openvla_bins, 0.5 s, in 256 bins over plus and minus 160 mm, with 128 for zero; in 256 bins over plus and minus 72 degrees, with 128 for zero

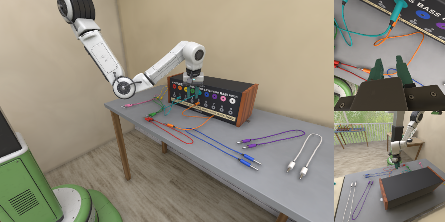R 135 -84 801, 8 75 66, 99 2 -14, 30. Base. Camera 1289, -3 -89 -45

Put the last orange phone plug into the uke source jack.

73 169 122 125 67 98 81 128 128 128
